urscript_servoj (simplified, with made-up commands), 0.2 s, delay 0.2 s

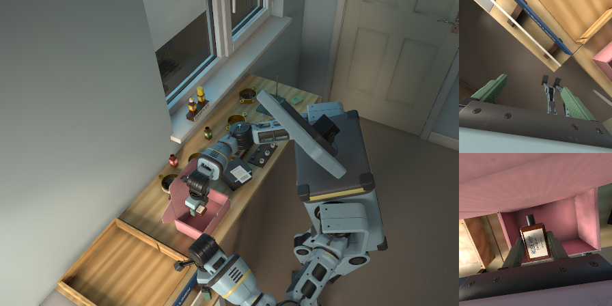R joints 101 2 -82 68 70 -95 93, 560 14 978, 15 -8 -99, -48 -88 0, 45. L joints 103 63 -62 101 -88 113 -142, 459 384 1114, 0 0 -100, 0 -100 0, 110. Torso joints 467. Base. Camera 291 927 2362, 8 -66 -75, -100 -6 -6
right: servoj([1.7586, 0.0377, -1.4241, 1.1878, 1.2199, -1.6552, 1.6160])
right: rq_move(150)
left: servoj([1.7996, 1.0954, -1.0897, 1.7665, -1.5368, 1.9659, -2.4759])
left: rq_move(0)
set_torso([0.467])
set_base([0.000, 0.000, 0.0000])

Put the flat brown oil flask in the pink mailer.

right: servoj([1.6830, 0.0234, -1.4550, 1.1460, 1.1619, -1.5855, 1.6046])
right: rq_move(168)
left: servoj([1.7997, 1.0962, -1.0894, 1.7670, -1.5365, 1.9656, -2.4761])
set_base([0.000, 0.000, 0.0001])
